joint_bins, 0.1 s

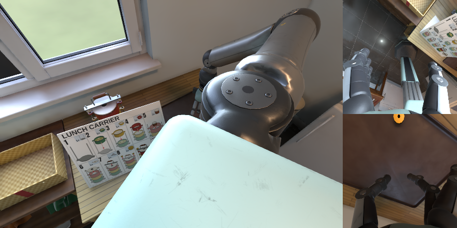R joints 83 102 -125 96 -49 -3 -13, 228 -632 882, -1 -1 -100, -10 100 -1, 36, tips 0 -30 145, 23 103 129, 0 24 146, -23 102 129. L joints 148 32 -124 115 -72 44 -105, 452 176 1316, 0 0 -100, 0 -100 0, 126, tips 0 76 145, 23 -74 147, 0 -74 147, -23 -74 147. Torso joints 880. Base. Head -60 54. Camera 90 -66 1597, 29 -51 -81, -87 -50 0

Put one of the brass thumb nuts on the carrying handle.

120 133 122 129 142 128 131 75 128 128 128 128 128 128 128 128 128 128 128 128 127 128 128 128 128 127 128 255 128 128 128 128 128 128 128 128 128 128 128 128 129 128 128 128 128 128
